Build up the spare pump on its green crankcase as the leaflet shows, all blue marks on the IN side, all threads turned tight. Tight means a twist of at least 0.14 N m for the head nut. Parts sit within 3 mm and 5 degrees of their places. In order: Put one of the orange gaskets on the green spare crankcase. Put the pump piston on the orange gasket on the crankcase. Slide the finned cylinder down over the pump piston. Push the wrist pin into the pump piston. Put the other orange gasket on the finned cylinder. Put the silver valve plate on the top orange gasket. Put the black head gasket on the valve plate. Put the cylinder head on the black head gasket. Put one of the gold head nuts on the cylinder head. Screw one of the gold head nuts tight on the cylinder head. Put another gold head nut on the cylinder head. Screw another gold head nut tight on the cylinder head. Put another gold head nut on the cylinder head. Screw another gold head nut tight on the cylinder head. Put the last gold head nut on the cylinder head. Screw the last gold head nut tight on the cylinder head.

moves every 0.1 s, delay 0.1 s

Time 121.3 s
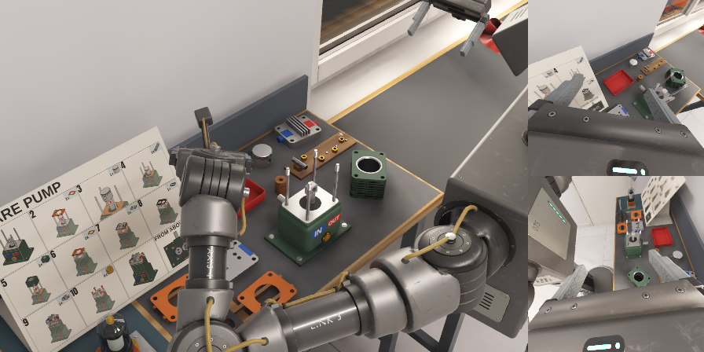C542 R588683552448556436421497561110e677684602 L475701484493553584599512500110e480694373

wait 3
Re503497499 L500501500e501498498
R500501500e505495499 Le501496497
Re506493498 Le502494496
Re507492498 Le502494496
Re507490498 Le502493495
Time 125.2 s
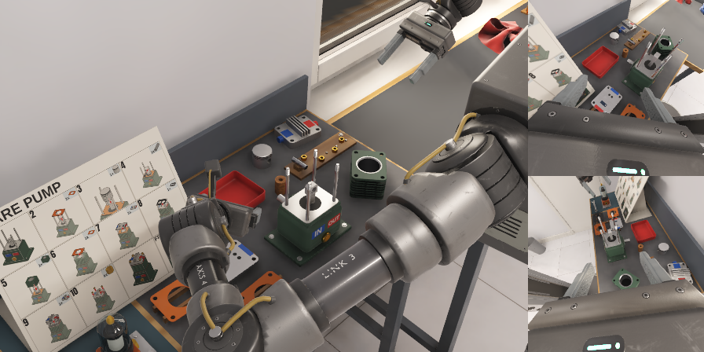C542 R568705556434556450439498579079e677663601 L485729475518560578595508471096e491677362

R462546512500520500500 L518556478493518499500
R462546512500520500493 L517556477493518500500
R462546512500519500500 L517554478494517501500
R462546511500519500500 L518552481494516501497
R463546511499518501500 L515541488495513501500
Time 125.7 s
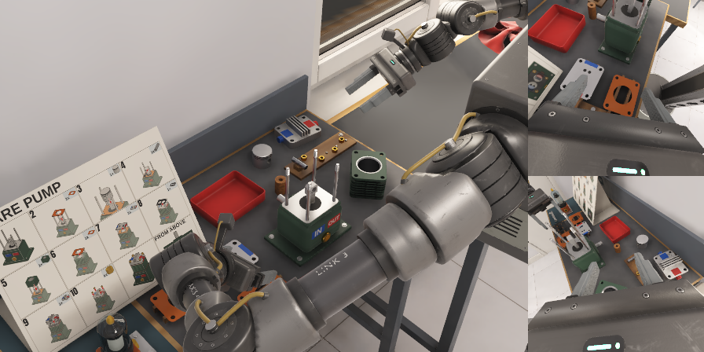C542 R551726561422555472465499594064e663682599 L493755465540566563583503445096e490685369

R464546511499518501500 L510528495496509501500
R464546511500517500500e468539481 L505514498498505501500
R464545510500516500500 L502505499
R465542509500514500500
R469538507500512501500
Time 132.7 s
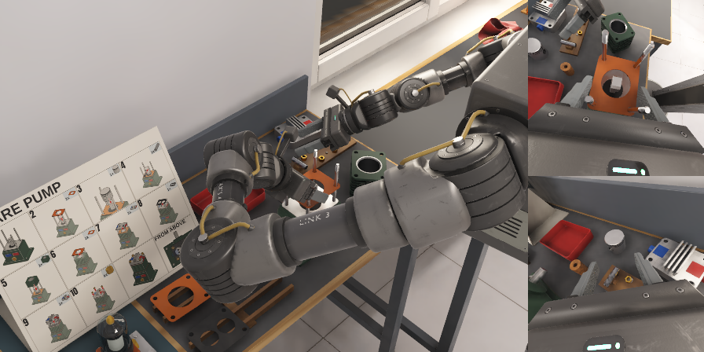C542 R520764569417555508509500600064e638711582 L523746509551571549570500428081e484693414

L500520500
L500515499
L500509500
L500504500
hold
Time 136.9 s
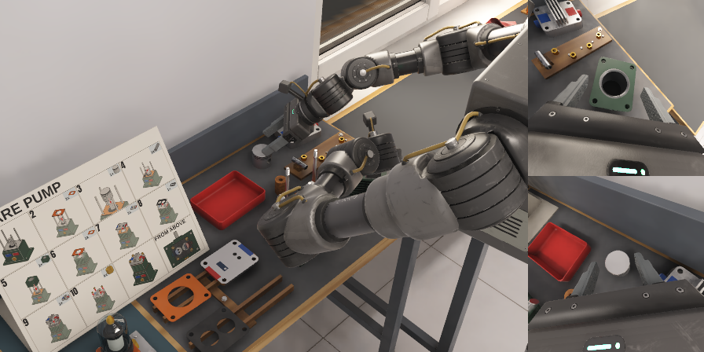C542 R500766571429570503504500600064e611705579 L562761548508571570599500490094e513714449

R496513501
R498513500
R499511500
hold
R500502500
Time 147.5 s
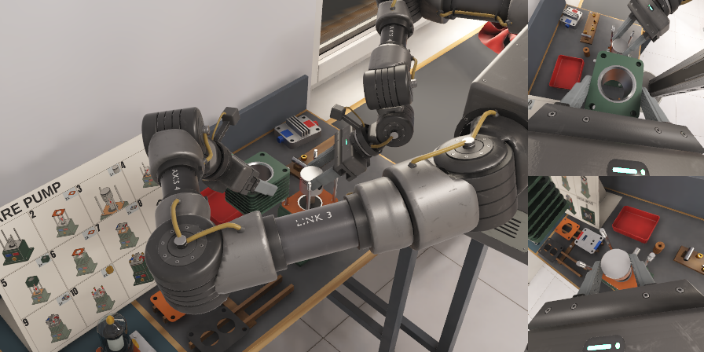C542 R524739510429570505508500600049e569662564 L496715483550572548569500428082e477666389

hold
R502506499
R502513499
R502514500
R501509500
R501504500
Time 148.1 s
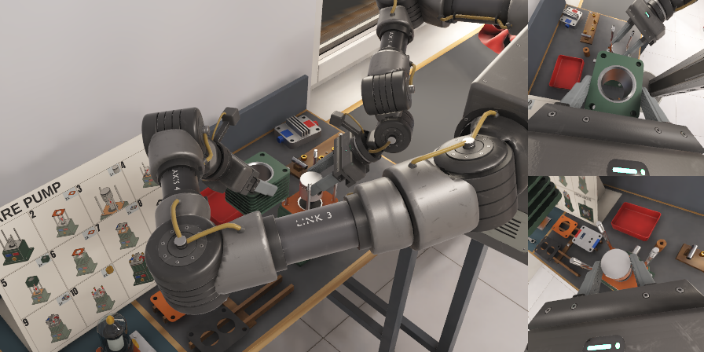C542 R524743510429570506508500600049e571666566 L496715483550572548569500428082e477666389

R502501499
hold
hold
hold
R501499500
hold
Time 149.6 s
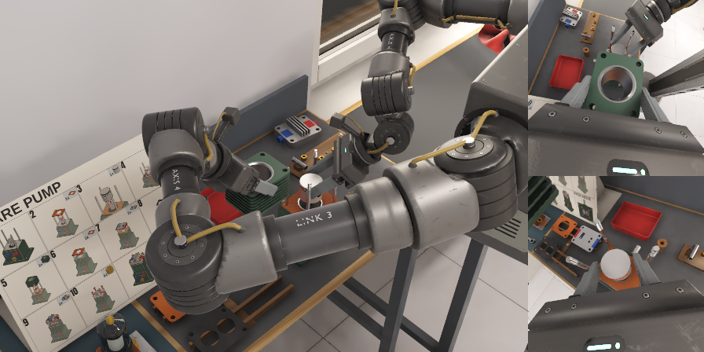C542 R524744510428570505508500600058e571667567 L496715483550572548569500428082e477666389

R509478498e488482488
R512464497e476454474
R514457500e472427466
R515461515500503499500e487422479
R514471532499506497491e509442509
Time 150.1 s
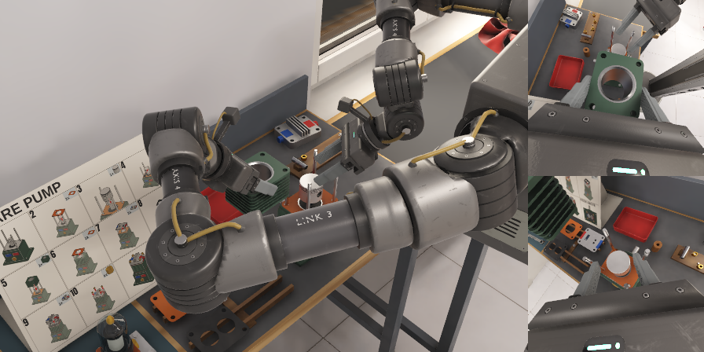C542 R528732510429570505507501600058e564651559 L496715483550572548569500428082e477666389

R513485547497510496500e526472536
R510497554497513495487
R506511555497515495500
R501521551497516495492
R498532543498517496500
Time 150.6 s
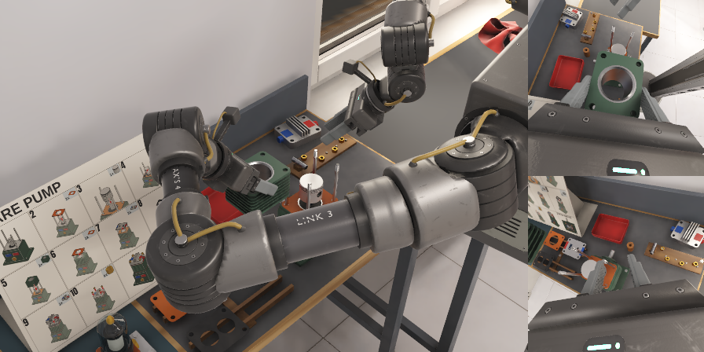C542 R532726532436575514525503597041e575637573 L496714483550572548569500428082e477666389

R496538538499518497494
R495544531500518498500
R494547528501518499500e493536491
R494549524502518499500e489539484
R494549521503517499500e488539482
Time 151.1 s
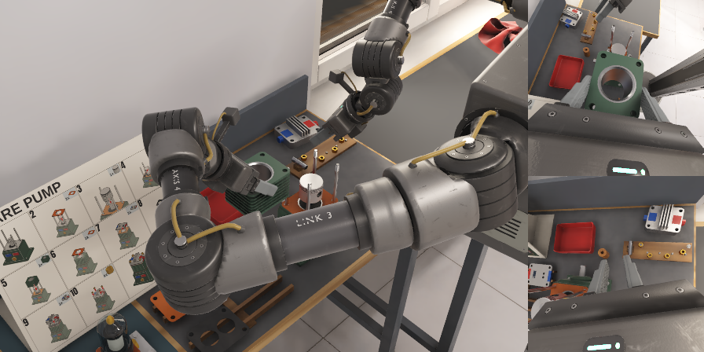C542 R529746550447579531553503584027e579653578 L496715483550572548569500428082e477666389

R494546517502515499500e491537482
R494540514501512500500
R495527509500507500500
R498516506500503500500
R499506502
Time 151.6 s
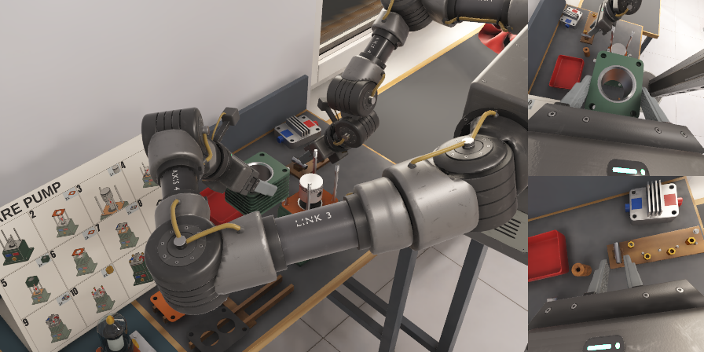C542 R526767559457579544572500570027e576670571 L496715483550572548569500428082e477666389

hold
hold
hold
hold
hold
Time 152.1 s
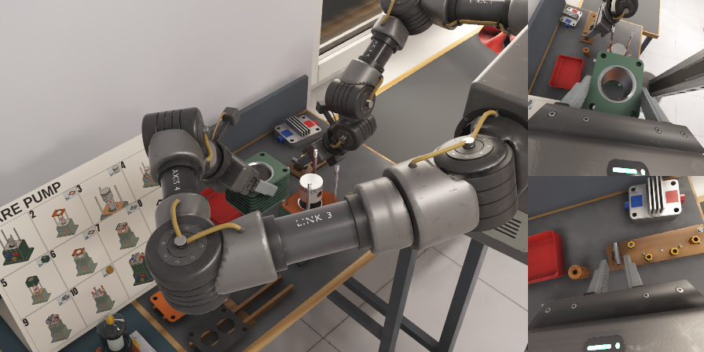C542 R525769559457579545572500569027e576671571 L496715483550572548569500428082e477666389

R500506502500502500500e503510499
R498513504500504500500e506519499
R499516504500504500500
R499513503
R500508501
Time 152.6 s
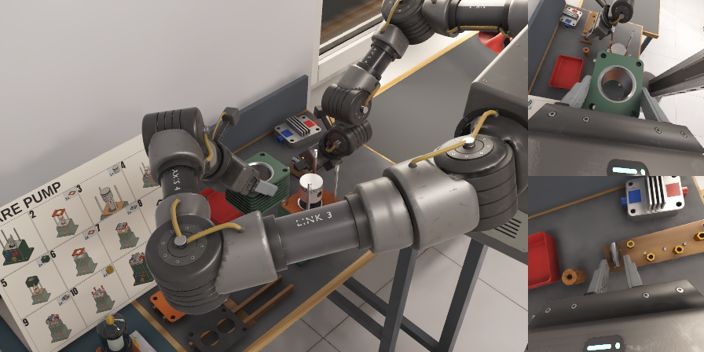C542 R524774561460579546575500566027e577676570 L496715483550572548569500428082e477666389

hold
hold
hold
R501499500500500501482
hold
R501499500500500500500
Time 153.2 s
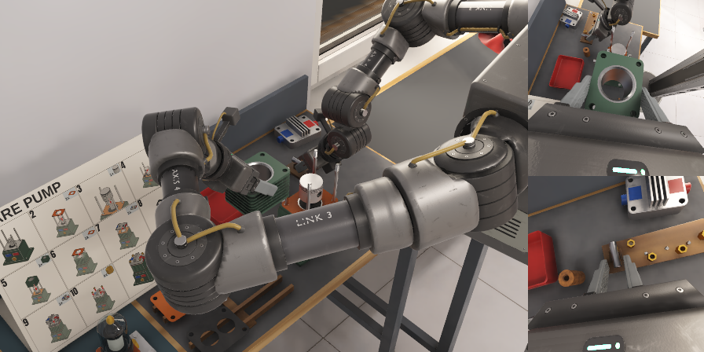C542 R524776561459579546575500566027e577678570 L496715483550572548569500428082e477666389

hold
R501499499
hold
R501499499500500500496
R501499500
hold
R501499500500500500504
hold
R501497500
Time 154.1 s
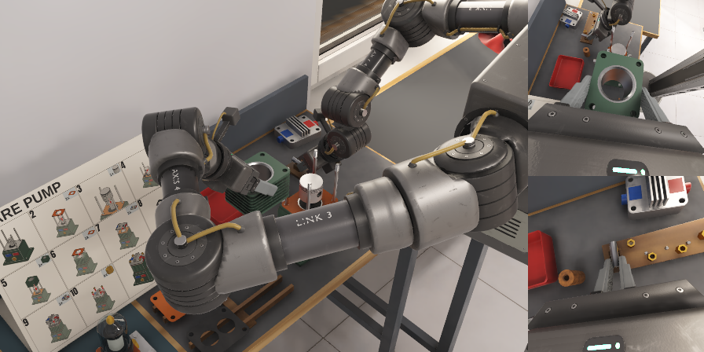C542 R524776561460579546575500566013e577678570 L496715483550572548569500428082e477666389

R501488500500500501500
R502476499499500502500
R502461497496500503500
R504451494492500504500
R508450489487500506500
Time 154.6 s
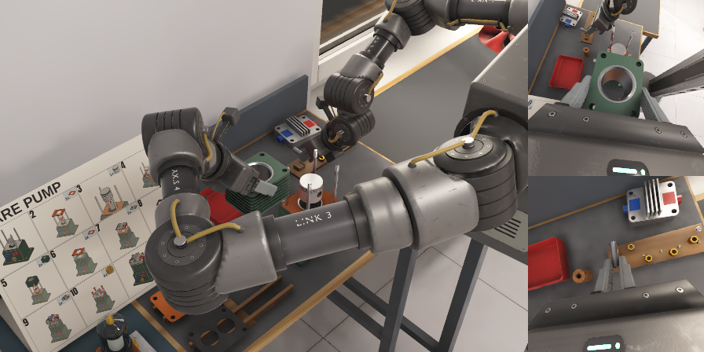C542 R524767560458579544575503566013e579672573 L496715483550572548569500428082e477666389

R515456484483499507500e529470533
R522469480482499508500e535481534
R527478476481499509500e541493531
R532487472481499510500
R535492468482499510500
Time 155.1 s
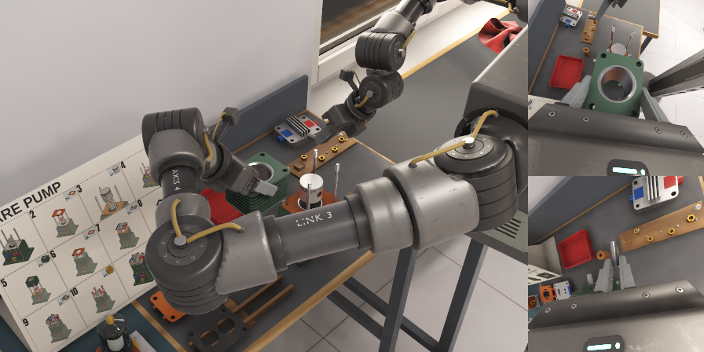C542 R532748552448583522572529562013e593661589 L496715483550572548569500428082e477666389

R537496462483499512500
R537498458484500513500
R531499461487501513500
R522499466491501512500
R518499468493501511500e568573478
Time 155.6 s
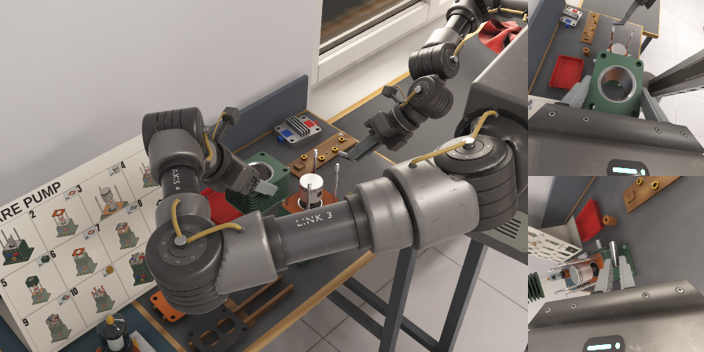C542 R550746533432573498563560549013e621679598 L496714483550572548569500428082e477666389

R513499470495501510500e561575463
R507499471496502510500e555578447
R504501472497503510500e548576435
R503501473498503510500
R496502465499504511500
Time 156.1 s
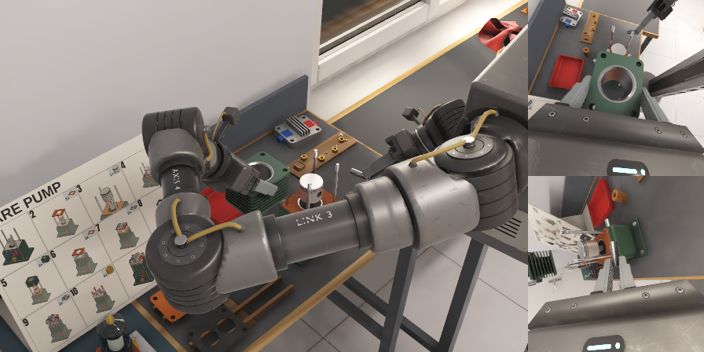C542 R555746518421561493553574542013e648715580 L496715483550572548569500428082e477666389

R485501456499505513500
R473502454501505512500
R464501459503505509500e476530428
R464500473
R471500490501502502500
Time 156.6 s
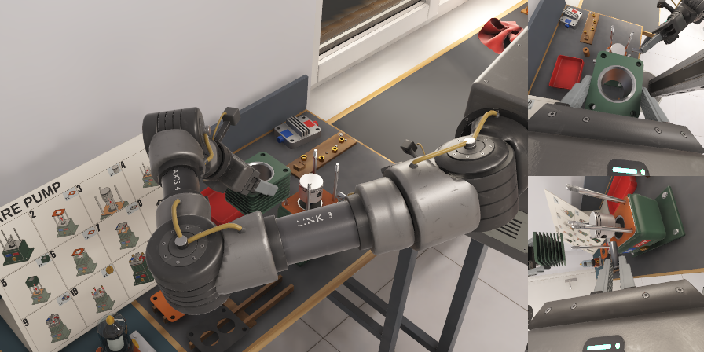C542 R544746498411546499542582539013e652739541 L496714482550572549569500428082e477666389

R483500501
hold
R501499500
hold
hold
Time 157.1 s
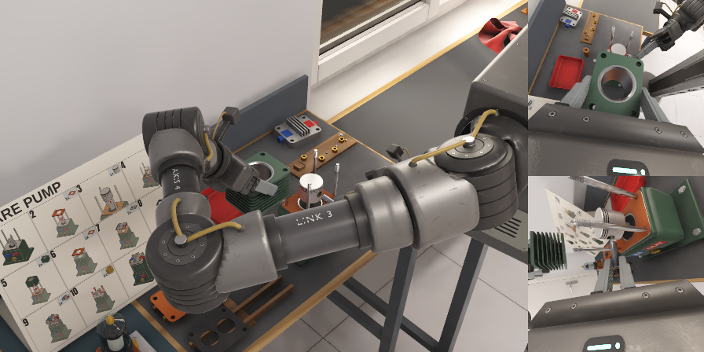C542 R537746497411545500542582539013e644740536 L496715483550572548569500428082e477666389

hold
hold
hold
hold
R501499500
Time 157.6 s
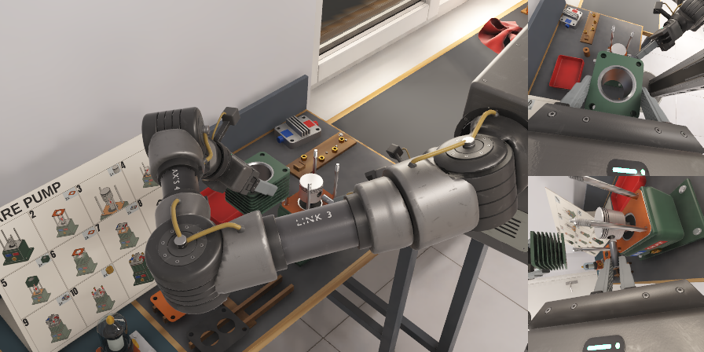C542 R537746497411545500542582539013e644740536 L496715483550572548569500428082e477666389

R500499502
R498500504
R498500505
R498500504
R498499504
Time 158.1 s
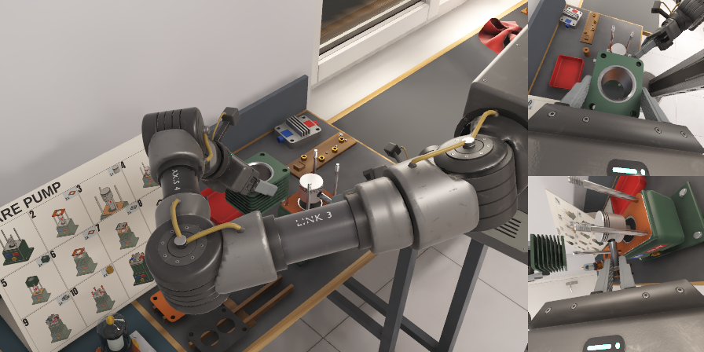C542 R536746499411545500542582539013e643740538 L496715483550572548569500428082e477666389

R497499504
R497499504
R497500505501500500500
R497500505
R497500504
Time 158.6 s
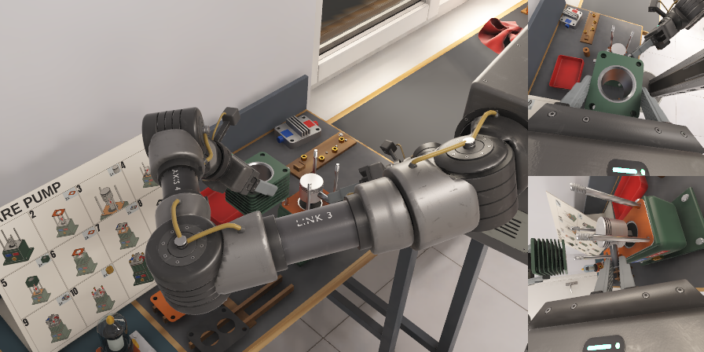C542 R534746500411545500541582540013e642739541 L496715483550572548569500428082e477666389

R497500504
R497500504
R497500504
R497500505
R497499505
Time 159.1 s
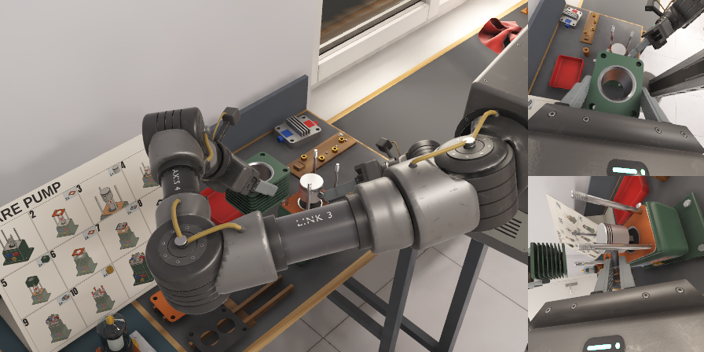C542 R532746502411545500541582540013e640738543 L496715483550572548569500428082e477666389

R498499504
hold
R501500501
hold
hold
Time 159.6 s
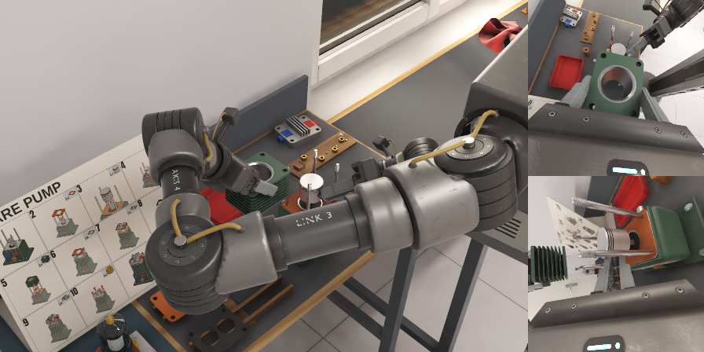C542 R531746504411545500541582540013e639737545 L496715483550572548569500428082e477666389

R501500500500500500510
R501500500500500500507
hold
hold
R503499497
R510499491
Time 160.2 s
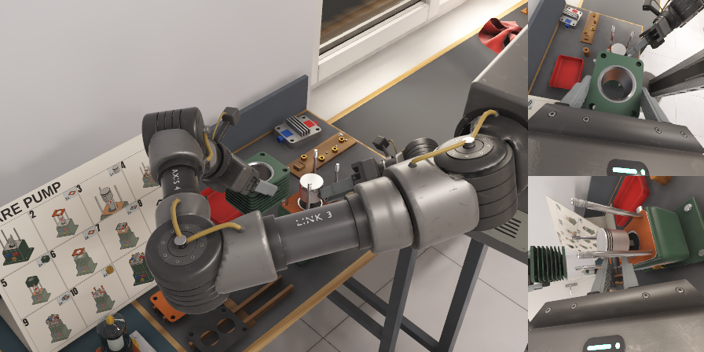C542 R531747504411545500541582540020e639737546 L496715483550572548569500428082e477666389

R512498485
R504494485
R494492490
R490494498
R491498505
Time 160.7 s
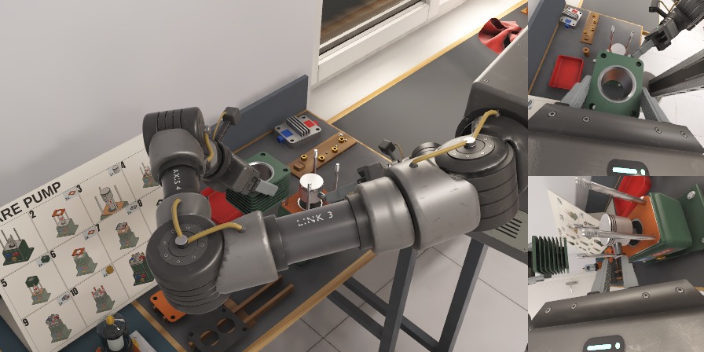C542 R533745498411545500541582540020e640739538 L496714483550572548569500428082e477666389

R494499507
R495499508
R496499507
R496500506
R498500503
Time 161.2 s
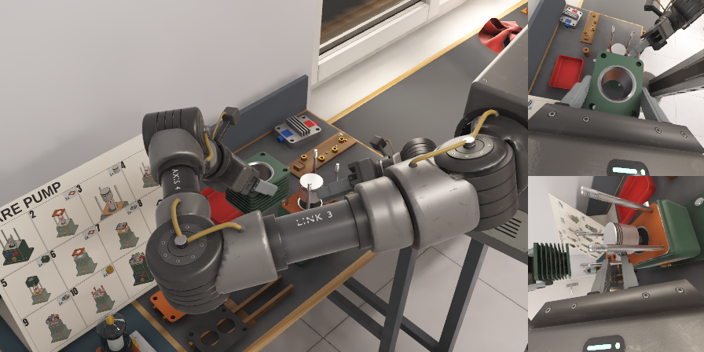C542 R529744501411545500541582540020e636738542 L496714483550572548569500428082e477666389

hold
R501499500
hold
hold
hold
R510499490e504504489
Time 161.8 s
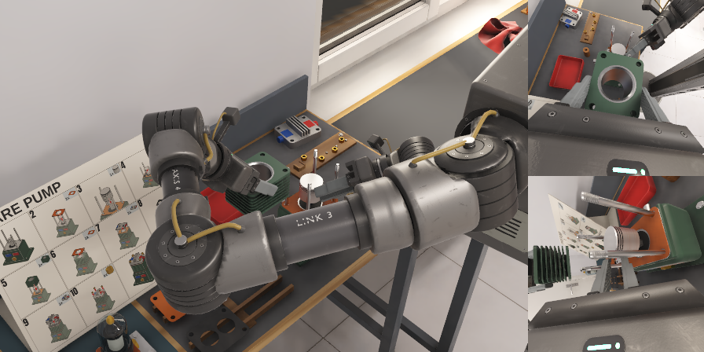C542 R528744502411545500541582540020e636737543 L496715483550572548569500428082e477666389

R520500481500499499500e511507481
R530503484503492496500e517500504
R535505498507484493513e516484545
R533508519511479492500e508459590
R529511537512477492527
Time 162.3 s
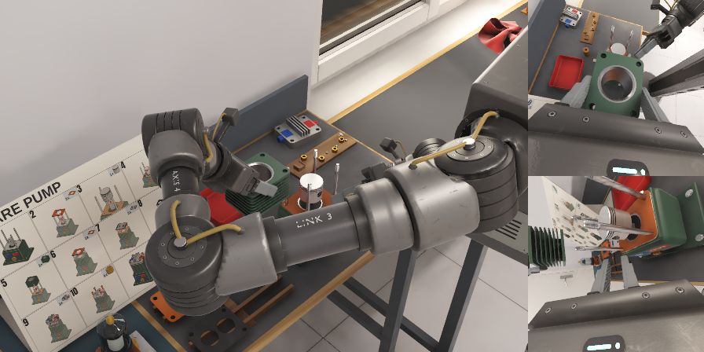C542 R536745497412548495541579545020e641737547 L496714482550571549569500428082e477666389

R522514550513477492500
R518516556514477492521 L501496500
R511515557514478493500 L507496504
R506513559514479494511 L516496511
R500512561513480496500 L527496522
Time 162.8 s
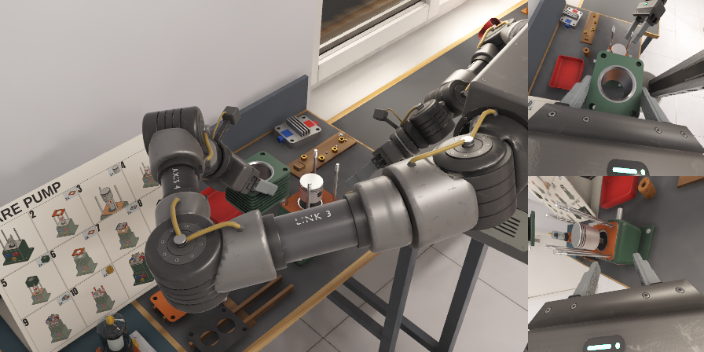C542 R547751518424561477526561575059e640703589 L496715483550572548569500428082e477666389

R496512560513481498509 L535496530
R492511560512482499500e495469515 L539496535
R489510559512482500508 L539496534
R486508558512483502500 L538496532
R485509556512484503507 L536496530
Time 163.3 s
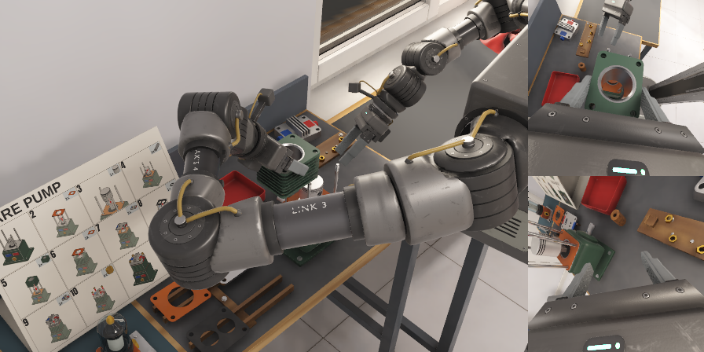C542 R544757548436570468500541591086e639685599 L511715497550572548569500428082e476671404

R484509555511485504500 L528499523
R483509555511485504500 L516502514
R482509556511485505500 L507502505
R480509554510485505500 L501499500
R480510553510485507500
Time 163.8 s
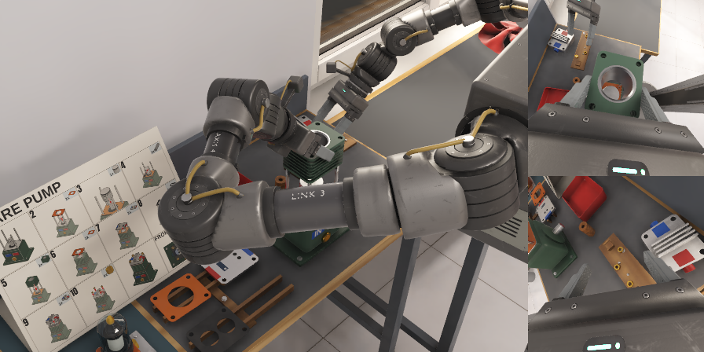C542 R534763579441573464469520593094e630680600 L524717510550572548569500428082e477675416

R481509552510484508500
R488508540509486508500
R492504524507489507500
R498503509504494504500
L501496499502500499500
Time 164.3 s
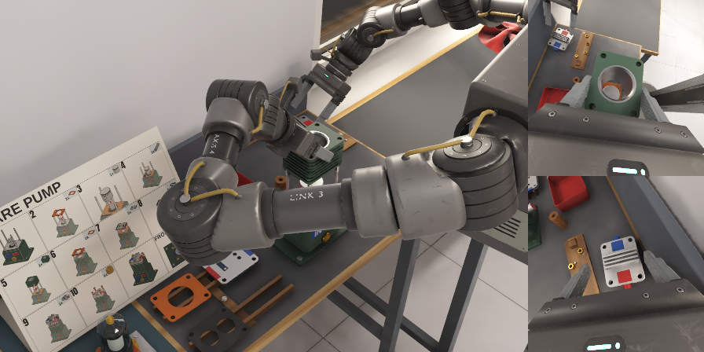C542 R525767601442571460444502583094e611681594 L524717510550572548569500428082e477675416

hold
hold
hold
hold
L501495499
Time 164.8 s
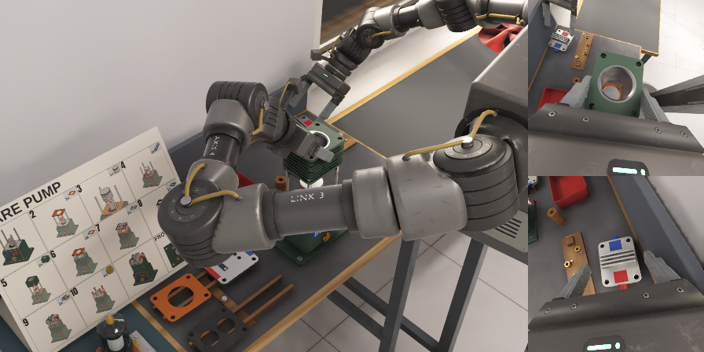C542 R525767601442570460443500582094e610682593 L524717510550571549569501428082e477675416

R500500499
L502495498
hold
hold
hold
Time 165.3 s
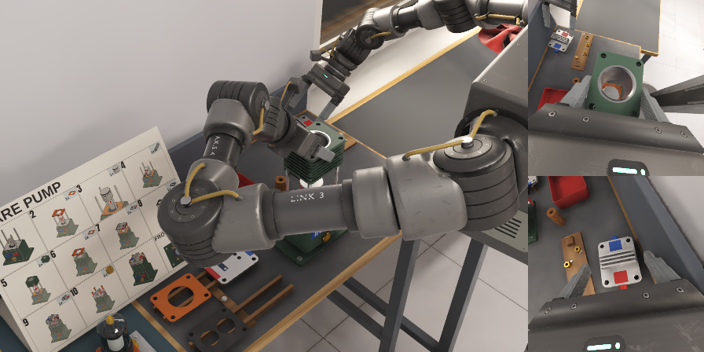C542 R525768601442570460443500582094e610682593 L524717509550571549569501428082e477675416

hold
L500498499
L500500499
L500501499
L501501499
L501501499
L501500499
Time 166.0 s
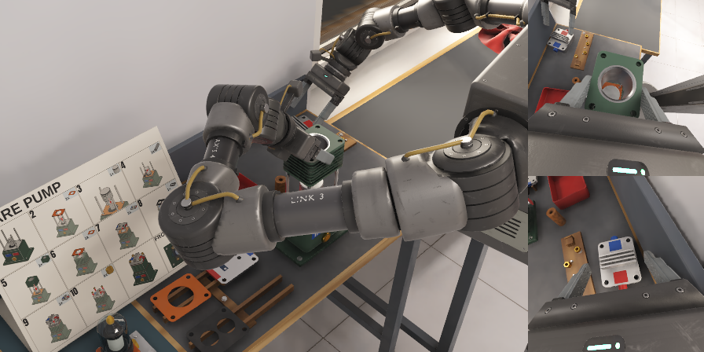C542 R525768601442570460443500582094e610682593 L524719509550571549569501428082e477676416

L500498499
hold
hold
L501505499
L501513499
L501520498
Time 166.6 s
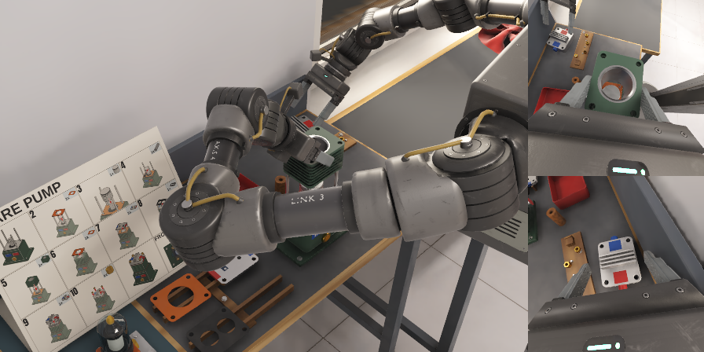C542 R525768601442570460443500582094e610682593 L524720510550571549569501428082e478677416

L500519499
L500520499
L500519499
L500521498
L501520499
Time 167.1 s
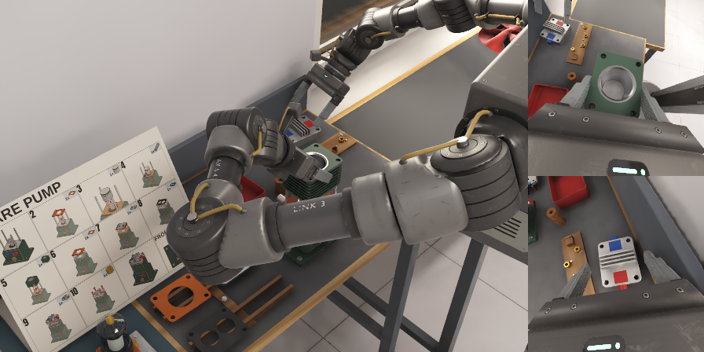C542 R525768601442570460443500582094e610682593 L524733510550571549569501428082e480684415

L500519499
L500516499
L500511499
L501506498
hold
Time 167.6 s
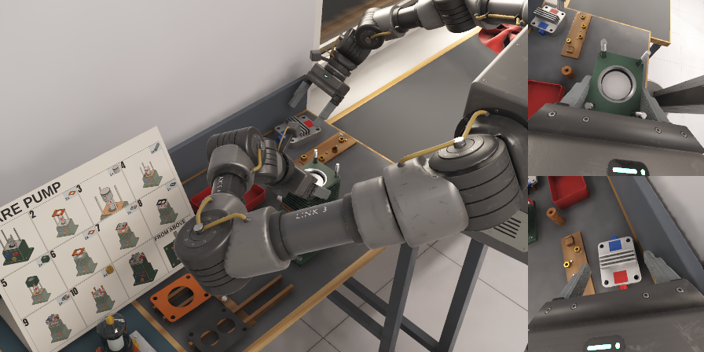C542 R525768601442570460443500582094e610682593 L524743510551571549569501428082e482690415

hold
L500497499
hold
hold
hold
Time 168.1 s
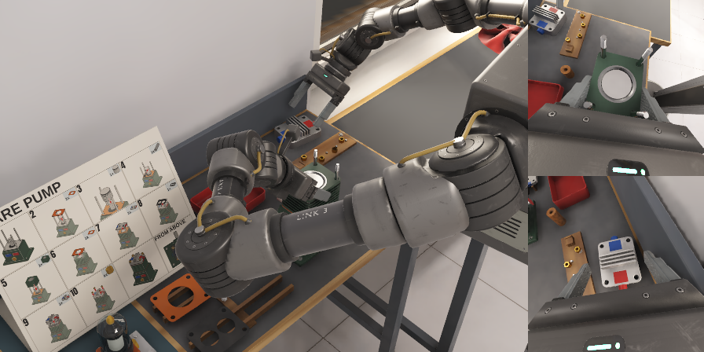C542 R525768601442570460443500582094e610682593 L524744510551570549569500428082e483690414

L501500500500500501512
hold
hold
hold
hold
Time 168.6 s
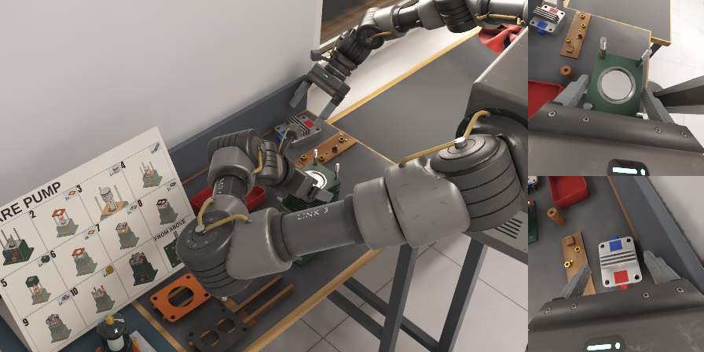C542 R525768601441570460443500582094e610682593 L525744510551571549569501428094e483690415

hold
hold
hold
hold
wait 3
L499501500
